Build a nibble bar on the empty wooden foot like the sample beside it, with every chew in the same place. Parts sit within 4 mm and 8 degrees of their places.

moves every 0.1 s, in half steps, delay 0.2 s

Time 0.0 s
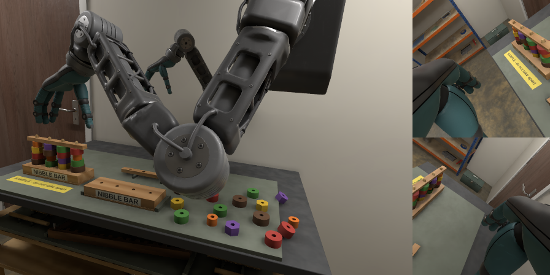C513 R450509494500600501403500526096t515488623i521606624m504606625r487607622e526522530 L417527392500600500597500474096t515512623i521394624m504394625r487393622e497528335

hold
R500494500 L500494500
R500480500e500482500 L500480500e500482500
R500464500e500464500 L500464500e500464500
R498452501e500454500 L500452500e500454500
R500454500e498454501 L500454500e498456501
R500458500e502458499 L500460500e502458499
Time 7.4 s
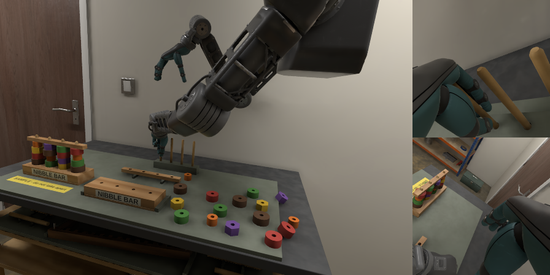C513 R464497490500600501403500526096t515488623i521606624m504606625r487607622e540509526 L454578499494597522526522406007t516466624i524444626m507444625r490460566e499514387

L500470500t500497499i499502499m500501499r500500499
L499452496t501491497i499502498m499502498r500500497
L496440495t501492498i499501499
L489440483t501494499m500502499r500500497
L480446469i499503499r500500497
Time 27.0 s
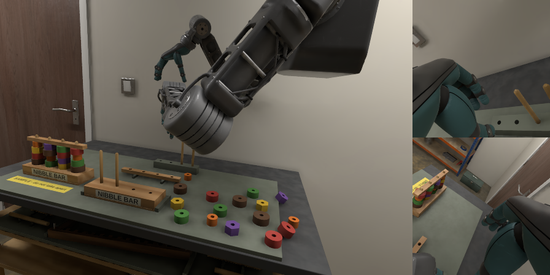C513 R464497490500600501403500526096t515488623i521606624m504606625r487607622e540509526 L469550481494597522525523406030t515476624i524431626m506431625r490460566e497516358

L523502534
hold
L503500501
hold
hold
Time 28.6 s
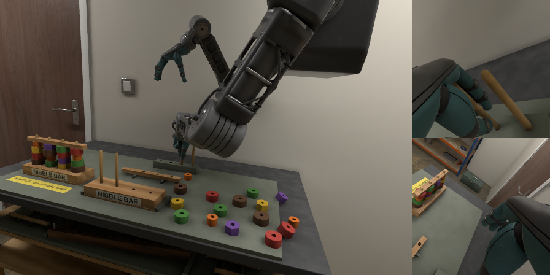C513 R464497490500600501403500526096t515488623i521606624m504606625r487607622e540509526 L478577492495598521525522406010t515467624i524443626m506441625r490460566e507522373

Lt500501500m500505500
L500498500t500497499i499503499m500501499
L500484500t501492497i498504499m499502498r500500498
L500464500t501491497r500500497
L498444501t501493498m500502499r500500497e485492489
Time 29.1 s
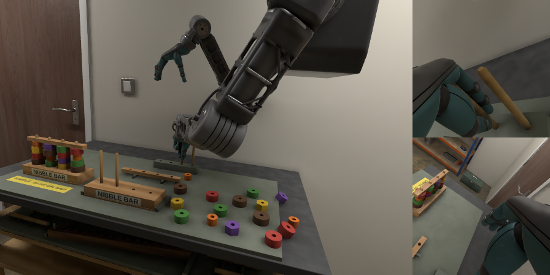C513 R464497490500600501403500526096t515488623i521606624m504606625r487607622e540509526 L478578492495598521525522406003t515465625i524448626m507446626r490460566e507522373

L497434497t500495499r500500497e480490486
L490434485r500500497
L484444470t501494499m500503499
L474464448r500499498
L462484429
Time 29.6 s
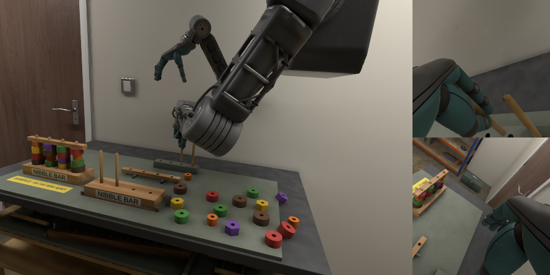C513 R464497490500600501403500526096t515488623i521606624m504606625r487607622e540509526 L478564491495598521525522406001t515463624i524448626m506446625r490460561e503520369

L454500413r500499498
L451506405t500494498
L451510403r500499499
L451510403
L449510404t501495498
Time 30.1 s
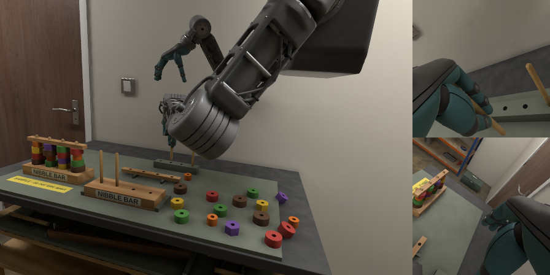C513 R464497490500600500403500526096t515488623i521606624m504606625r487607622e540509526 L468560472494598521525522406001t515463624i524448626m506446625r490458558e499516352

L449510404
L451512405
L456510412r500500501
L465508430
L473506452
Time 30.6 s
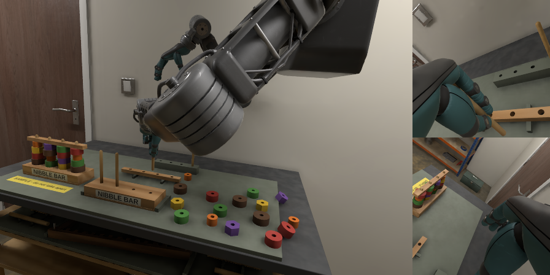C513 R464497490500600500403500526096t515488623i521606624m504606625r487607622e540509526 L455562447494598521525522406001t515463624i524448626m506446625r490458558e497507332

L486504475
hold
hold
hold
hold
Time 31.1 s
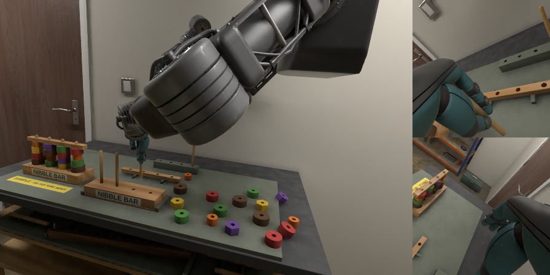C513 R464497490500600501403500526096t515488623i521606624m504606625r487607622e540509526 L450563435494598521525522406001t515463624i524448626m506446625r490458559e497502325

L493500477
L487500454497498499500
L484504440
L487508449
L492514467
L494518485
